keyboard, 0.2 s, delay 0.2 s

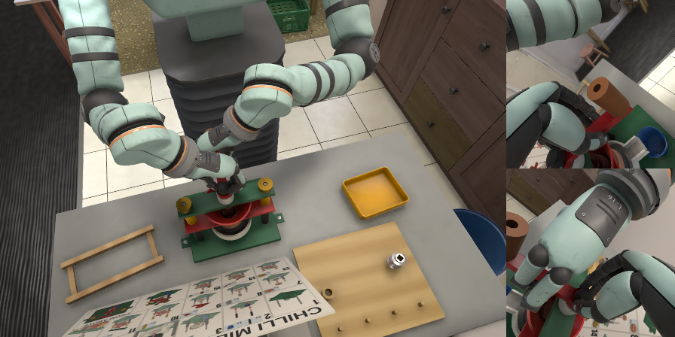R -69 511 281, 0 100 0, 100 0 5, 14, tips 13 25 104, 18 51 105, 3 52 105. L -86 527 342, -1 100 0, 97 1 26, 13, tips 13 -25 104, 17 -51 105, 3 -52 105. Base. Camera 734, -2 85 53, 100 3 0

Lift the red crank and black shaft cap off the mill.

R> x14 middle 1 -1 -1 L> x13 index 0 1 0 middle 0 1 0
